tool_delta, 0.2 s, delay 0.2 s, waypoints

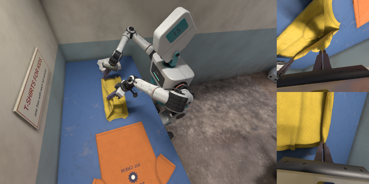R -250 812 852, -48 87 -13, -84 -50 -23, 4. L -154 733 569, -66 75 7, -22 -10 -97, 4. Base. Camera 858, 6 76 65, 100 -8 0

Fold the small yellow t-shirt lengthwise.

R500492498494499501496 L523489492499498501502 B499500500
